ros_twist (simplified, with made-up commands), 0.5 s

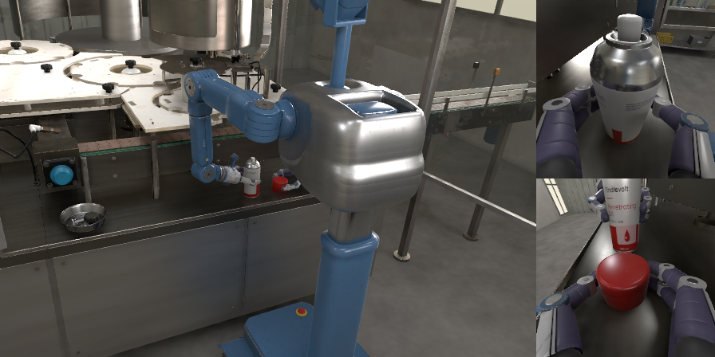R 454 -63 24, 0 95 -31, 100 0 0, 57, tips 0 -40 145, 12 34 146, -12 34 146. L 453 63 74, 16 -93 -34, -99 -17 0, 56, tips 0 36 144, 12 -36 146, -12 -38 146. Camera -998 793 905, 78 -43 -46, -45 -89 7

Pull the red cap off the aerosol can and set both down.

right_twist: {linear: {x: 0.000, y: 0.000, z: 0.000}, angular: {x: 0.00, y: 0.00, z: 0.00}}
right_gripper: {position: 0.070}
right_thumb: {thumb_x: 0.000, thumb_y: -0.099, thumb_z: 0.029}
right_index: {index_x: 0.000, index_y: 0.089, index_z: 0.023}
right_middle: {middle_x: 0.000, middle_y: 0.089, middle_z: 0.023}
left_twist: {linear: {x: 0.000, y: 0.000, z: -0.001}, angular: {x: 0.00, y: 0.00, z: 0.00}}
left_gripper: {position: 0.069}
left_thumb: {thumb_x: 0.000, thumb_y: 0.098, thumb_z: 0.031}
left_index: {index_x: 0.000, index_y: -0.087, index_z: 0.022}
left_middle: {middle_x: 0.000, middle_y: -0.088, middle_z: 0.021}
